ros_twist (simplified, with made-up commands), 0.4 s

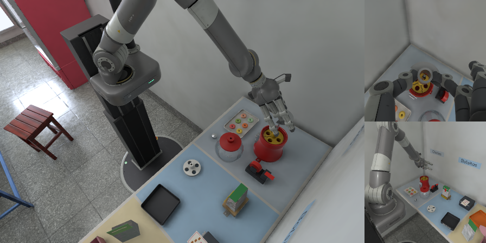R 688 357 314, 62 27 -74, 49 -87 8, 28, tips 0 -27 175, 30 102 173, 0 24 177, -30 102 173. Base. Camera 844 -280 1012, -49 37 -79, 70 71 -10

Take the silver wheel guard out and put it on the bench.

twist: {linear: {x: -0.024, y: -0.112, z: 0.069}, angular: {x: 0.01, y: -0.01, z: -0.15}}
gripper: {position: 0.013}
thumb: {thumb_x: 0.000, thumb_y: 0.000, thumb_z: 0.000}
index: {index_x: 0.000, index_y: -0.010, index_z: 0.005}
middle: {middle_x: 0.000, middle_y: 0.000, middle_z: 0.000}
ring: {ring_x: 0.000, ring_y: -0.013, ring_z: 0.006}
cmd_vel: {linear: {x: 0.000, y: 0.000}, angular: {z: 0.000}}
